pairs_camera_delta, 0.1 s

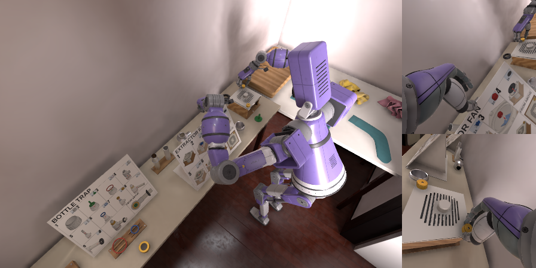R 290 -330 1590, 3 57 82, -95 28 -15, 18, tips 15 30 124, 24 62 125, 7 63 125, -10 40 60. L 30 -105 1182, 2 57 82, 42 75 -52, 33, tips 15 -23 124, 24 -71 126, 7 -71 125, -10 -40 66. Base. Camera 2097, -2 -57 -82

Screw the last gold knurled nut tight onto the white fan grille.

R: position x=+1 y=-1 z=+0 rotation rx=+0.5 ry=+11.1 rz=+17.3 grip=-15 thumb thumb_x=+1 thumb_y=+12 thumb_z=-3 index index_x=-1 index_y=-6 index_z=-2 middle middle_x=+0 middle_y=-5 middle_z=-2 ring ring_x=+0 ring_y=+0 ring_z=-2 | L: position x=+0 y=+0 z=+0 grip=+1 thumb thumb_x=+0 thumb_y=+0 thumb_z=+0 index index_x=+0 index_y=+0 index_z=+0 ring ring_x=+0 ring_y=+0 ring_z=+0 | base forward=+0 left=+0 turn_left=+0.0
